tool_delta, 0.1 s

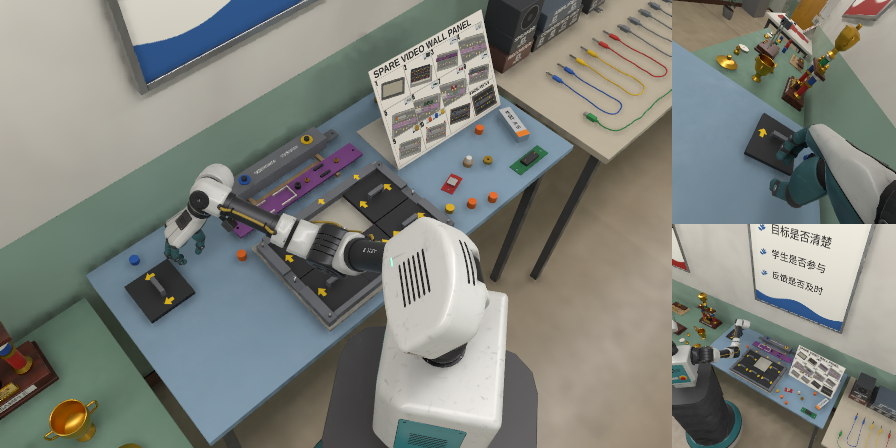R -365 1273 790, -4 100 1, -84 -3 -55, 26, tips 15 26 125, 24 67 125, 7 68 125, -10 40 66, -21 39 60. Base. Camera 1367, -1 82 57, 100 1 0

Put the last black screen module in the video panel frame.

R500499499500500500499t500500500m500500500r500500500l500500500 B521490549
